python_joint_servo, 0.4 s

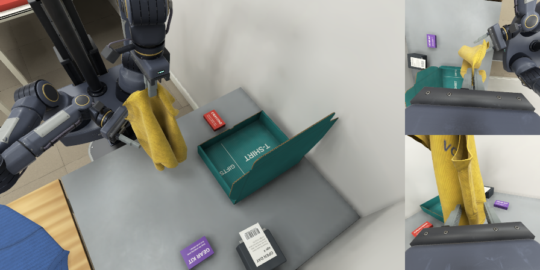R joints 21 69 77 140 23 -80 -86, 420 51 249, 83 52 -18, 53 -85 0, 52. L joints -43 27 -30 46 2 113 -74, 449 112 478, 0 -14 -99, -100 0 0, 4. Torso joints 445. Base. Camera 887 -8 985, -43 27 -86, 53 85 0
right.servo_j([0.373, 1.200, 1.349, 2.443, 0.394, -1.397, -1.498])
right.gripper.move(0.052)
left.servo_j([-0.753, 0.472, -0.520, 0.799, 0.028, 1.980, -1.284])
left.gripper.move(0.004)
torso.move(0.445)
base.move(0.000, 0.000, 0.000)

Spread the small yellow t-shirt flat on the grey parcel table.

right.servo_j([0.373, 1.199, 1.344, 2.445, 0.386, -1.398, -1.498])
right.gripper.move(0.009)
left.gripper.move(0.002)
